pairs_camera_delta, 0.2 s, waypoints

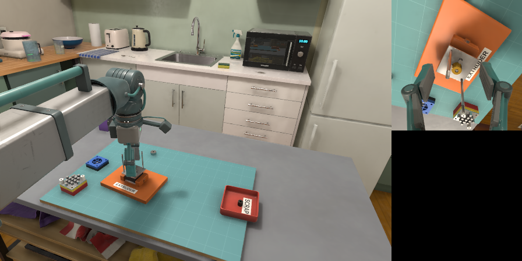R -172 93 661, -4 88 47, 8 47 -88, 63. Camera 1271, 4 -88 -47

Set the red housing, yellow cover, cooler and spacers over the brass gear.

position x=+0 y=-9 z=-5
